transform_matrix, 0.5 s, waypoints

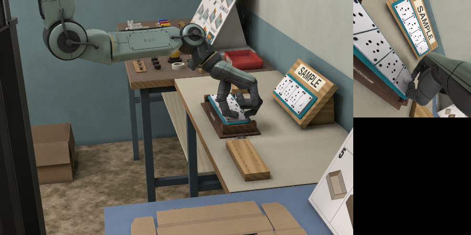R 542 108 41, 10 -43 -90, 97 23 0, 4, tips 22 39 129, 24 73 130, 8 53 90, -13 49 79. Base. Camera 528 -1388 619, -10 93 -36, 99 9 -4
matrix: -0.210 0.972 0.104 0.542 0.874 0.234 -0.425 0.108 -0.438 0.002 -0.899 0.041; gripper: 0.004; thumb: 0.022 0.039 0.129; index: 0.024 0.073 0.130; middle: 0.008 0.053 0.090; ring: -0.013 0.049 0.079
base: 0.000 0.000 0.000

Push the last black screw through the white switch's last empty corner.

matrix: -0.210 0.972 0.101 0.541 0.874 0.234 -0.426 0.092 -0.437 -0.001 -0.899 0.086; gripper: 0.005; index: 0.024 0.073 0.131
